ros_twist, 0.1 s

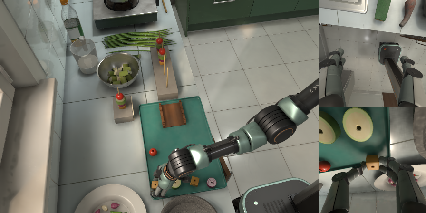R 705 -161 41, 36 -10 -93, 27 96 0, 26, tips 0 -22 146, 12 21 147, -12 22 147. L 412 363 277, 0 0 -100, 0 -100 0, 126, tips 0 75 145, 12 -74 147, -12 -74 147. Base. Camera 734 153 1014, -10 -56 -82, -97 23 -3

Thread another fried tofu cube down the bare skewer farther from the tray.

right_twist: {linear: {x: -0.035, y: -0.121, z: 0.128}, angular: {x: 0.00, y: 0.00, z: 0.05}}
right_gripper: {position: 0.010}
right_thumb: {thumb_x: 0.000, thumb_y: 0.000, thumb_z: 0.000}
right_index: {index_x: 0.000, index_y: 0.000, index_z: 0.000}
right_middle: {middle_x: 0.000, middle_y: 0.000, middle_z: 0.000}
left_twist: {linear: {x: 0.000, y: 0.000, z: 0.000}, angular: {x: 0.00, y: 0.00, z: 0.00}}
left_gripper: {position: 0.126}
left_thumb: {thumb_x: 0.000, thumb_y: 0.000, thumb_z: 0.000}
left_index: {index_x: 0.000, index_y: 0.000, index_z: 0.000}
left_middle: {middle_x: 0.000, middle_y: 0.000, middle_z: 0.000}
cmd_vel: {linear: {x: 0.000, y: 0.000}, angular: {z: 0.00}}
